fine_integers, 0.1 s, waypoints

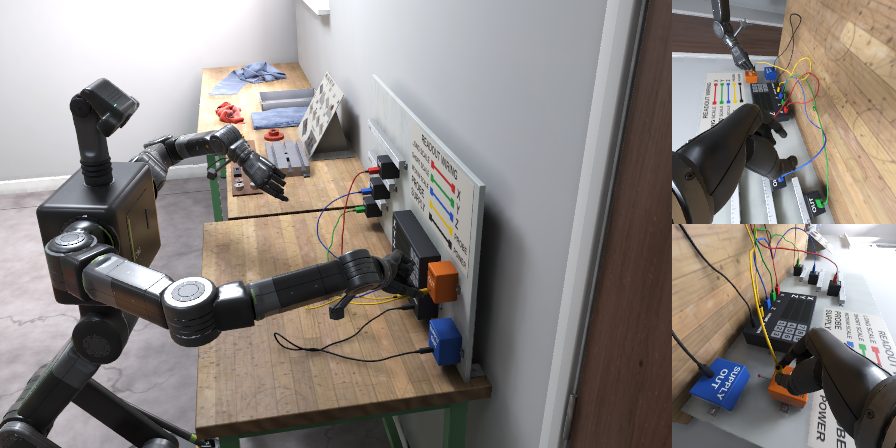R 712 -165 180, 79 17 -59, -21 98 0, 0, tips 12 35 125, 16 56 126, 7 45 62, -10 43 56, -22 42 51. L 376 329 191, 67 24 -70, -34 94 0, 20, tips 15 -22 124, 15 -71 125, 7 -44 74, -10 -41 66, -21 -39 60. Base. Camera 597 -1307 908, -4 89 -44, 100 3 -3
71188,-16543,17986,-2338,21950,1174,26,1239,3549,12451,1584,5629,12639,655,4522,6242,-1001,4286,5577,-2177,4179,5053,37589,32879,19103,-4068,23222,1714,2004,1531,-2233,12409,1523,-7105,12522,668,-4370,7410,-975,-4077,6639,-2102,-3942,5977,0,0,0

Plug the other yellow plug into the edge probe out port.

71441,-16728,17906,-2335,21972,1168,0,1848,6238,11357,2105,3011,11437,653,4445,6304,-1014,4313,5566,-2129,4155,5071,37498,32843,19148,-4039,23217,1749,1963,1542,-2214,12411,1519,-7089,12518,665,-4333,7387,-977,-4074,6578,-2169,-3950,5934,-6,-9,-8
